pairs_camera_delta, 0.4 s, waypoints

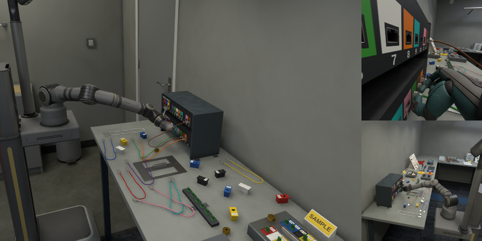R -8 82 1514, 65 65 40, 36 20 -91, 3, tips 15 27 90, 15 47 92, 6 38 53. Base. Camera 706, 5 -93 -36

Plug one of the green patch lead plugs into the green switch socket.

position x=+0 y=+3 z=+2 rotation rx=+0.1 ry=-0.1 rz=+0.2 grip=+8 thumb thumb_x=+0 thumb_y=-6 thumb_z=+0 index index_x=-1 index_y=+8 index_z=-1 middle middle_x=+0 middle_y=-1 middle_z=+0 | base forward=+0 left=+0 turn_left=+0.0
